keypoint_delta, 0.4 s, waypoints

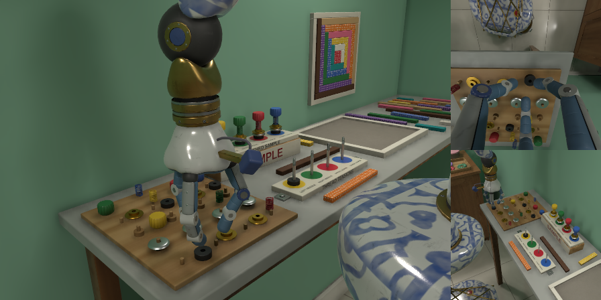R -38 261 455, 1 100 1, -97 1 -24, 32, tips 0 -24 147, 21 12 147, -21 12 146. Base. Camera 314, -1 32 95, 100 4 0

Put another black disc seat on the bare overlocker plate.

R496502494504501500495500498i500501500m500500500 B500500500
